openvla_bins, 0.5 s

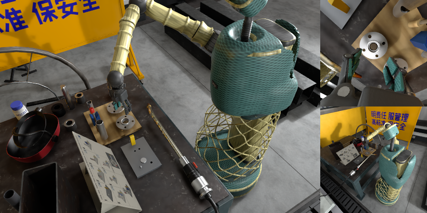R -224 12 1536, 7 70 71, -84 -34 42, 72. Base. Camera 1226, -6 -71 -71

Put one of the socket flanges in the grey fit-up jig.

127 151 139 128 128 128 163 128 128 128
